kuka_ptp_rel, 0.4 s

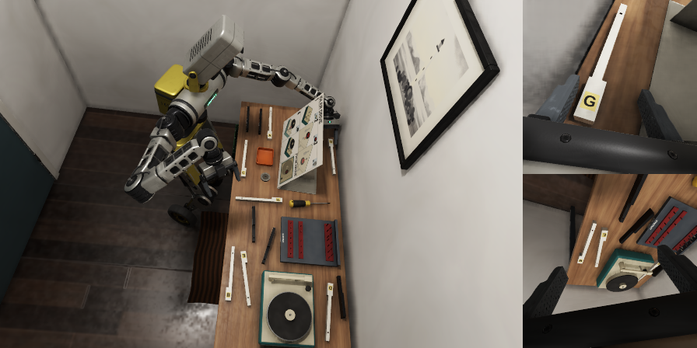R joints 112 78 -72 126 -86 111 -101, 357 -343 315, 39 -16 -91, 53 84 9, 110. L joints 72 35 -97 27 -20 60 -96, 646 289 26, 42 -71 -56, -86 -51 0, 72. Torso joints 388. Base. Camera 625 -875 1404, -13 50 -85, 90 42 11

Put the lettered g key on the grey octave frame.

L: PTP_REL {A1 -0.65, A2 -0.86, A3 0.53, A4 -1.94, A5 0.27, A6 1.08, A7 -1.47}
L: GRIP(32.0)
